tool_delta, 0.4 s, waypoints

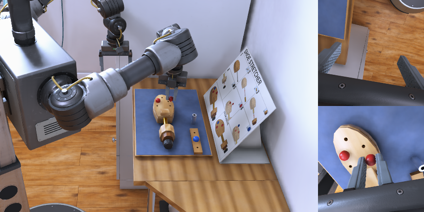R 109 968 1321, 0 100 1, 99 0 -14, 19. L -127 913 1434, 2 100 1, -100 2 -7, 104. Base. Camera 1057, 4 61 79, 100 -6 0

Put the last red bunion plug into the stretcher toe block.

R490500506501499500481 L500500500
